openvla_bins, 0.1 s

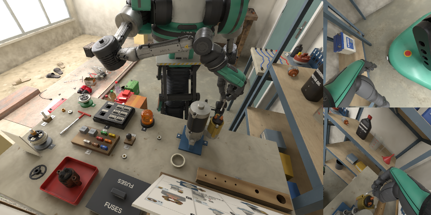R 230 -41 531, 6 73 68, 99 6 -15, 0, tips 14 39 124, 24 50 125, 6 54 125, -10 42 59, -22 41 53. L 416 138 1242, -3 30 95, -4 -95 30, 96, tips 15 12 123, 21 -106 124, 4 -106 125, -13 -107 122, -28 -104 102. Base. Camera 1447, 1 -72 -70

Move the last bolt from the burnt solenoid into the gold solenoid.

128 128 129 128 128 128 0 128 128 128 128 128 128 128 128 128 128 128 128 128 128 128 128 128 128 128 128 128 255 128 128 128 128 128 128 128 128 128 128 128 128 128 128 128 128 128 128
